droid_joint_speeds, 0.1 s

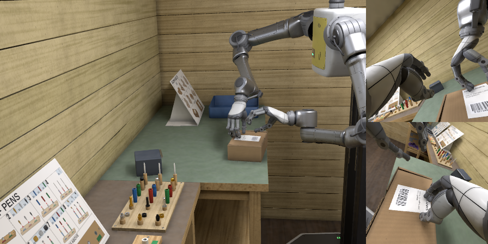R joints 69 42 -114 115 12 -32 80, 464 -14 90, -11 2 -99, 57 82 -5, 41, tips 14 21 134, 25 80 135, 6 76 134, -12 85 132. L joints -9 34 -58 114 -88 -57 108, 420 114 165, 80 -10 -59, -59 -5 -80, 38, tips 14 -24 134, 25 -78 135, 6 -78 135, -11 -78 131. Torso joints 914. Base. Camera 648 1961 720, 4 -96 -27, -100 -3 -5

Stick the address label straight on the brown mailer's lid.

[0.00, 0.00, 0.00, 0.00, 0.00, 0.00, 0.00, 0.50, 0.000, 0.000, 0.000, 0.000, 0.011, -0.001, 0.003, 0.012, 0.000, 0.000, 0.000, 0.000, 0.00, 0.00, 0.00, 0.00, 0.00, 0.00, 0.00, 0.64, 0.000, 0.000, 0.000, 0.000, 0.000, 0.000, 0.000, 0.000, 0.000, 0.000, 0.000, 0.000, 0.000, 0.000, 0.000, 0.00]
